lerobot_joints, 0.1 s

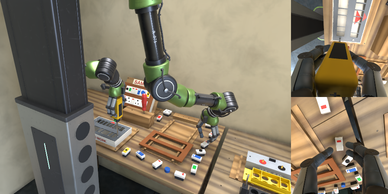R joints 42 5 72 37 -94 65, 400 -422 62, 0 0 -100, -34 -94 0, 31, tips 0 -24 145, 12 23 146, -12 23 146. L joints -81 -19 118 -39 -92 -102, 187 -33 192, -2 0 -100, 100 0 -2, 35, tips 0 24 143, 12 -28 146, -12 -27 146. Torso joints 825. Base. Camera -527 -574 676, 80 44 -41, 49 -87 3
{"right_j1.pos": 42.1, "right_j2.pos": 5.5, "right_j3.pos": 71.9, "right_j4.pos": 36.6, "right_j5.pos": -94.0, "right_j6.pos": 65.1, "right_grip.pos": 24, "right_thumb_x.pos": 0.0, "right_thumb_y.pos": -24.4, "right_thumb_z.pos": 145.5, "right_index_x.pos": 11.5, "right_index_y.pos": 23.0, "right_index_z.pos": 146.3, "right_middle_x.pos": -11.5, "right_middle_y.pos": 23.4, "right_middle_z.pos": 146.4, "left_j1.pos": -81.2, "left_j2.pos": -19.2, "left_j3.pos": 118.2, "left_j4.pos": -38.6, "left_j5.pos": -91.5, "left_j6.pos": -102.3, "left_grip.pos": 28, "left_thumb_x.pos": 0.0, "left_thumb_y.pos": 24.5, "left_thumb_z.pos": 143.1, "left_index_x.pos": 11.5, "left_index_y.pos": -27.6, "left_index_z.pos": 146.0, "left_middle_x.pos": -11.5, "left_middle_y.pos": -27.4, "left_middle_z.pos": 145.7, "t1.pos": 824.9, "forward.pos": 0.0, "left.pos": 0.0, "turn_left.pos": 0.0}

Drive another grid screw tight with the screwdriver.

{"right_j1.pos": 42.0, "right_j2.pos": 5.5, "right_j3.pos": 72.0, "right_j4.pos": 36.6, "right_j5.pos": -94.0, "right_j6.pos": 65.2, "right_grip.pos": 25, "right_thumb_x.pos": 0.0, "right_thumb_y.pos": -24.8, "right_thumb_z.pos": 145.4, "right_index_x.pos": 11.5, "right_index_y.pos": 23.3, "right_index_z.pos": 146.1, "right_middle_x.pos": -11.5, "right_middle_y.pos": 23.5, "right_middle_z.pos": 146.4, "left_j1.pos": -81.2, "left_j2.pos": -19.4, "left_j3.pos": 117.2, "left_j4.pos": -38.6, "left_j5.pos": -90.8, "left_j6.pos": -101.9, "left_grip.pos": 16, "left_thumb_x.pos": 0.0, "left_thumb_y.pos": -9.4, "left_thumb_z.pos": 127.2, "left_index_x.pos": 11.5, "left_index_y.pos": 3.5, "left_index_z.pos": 134.2, "left_middle_x.pos": -11.5, "left_middle_y.pos": 4.7, "left_middle_z.pos": 133.7, "t1.pos": 824.4, "forward.pos": 0.2, "left.pos": 0.0, "turn_left.pos": 0.0}
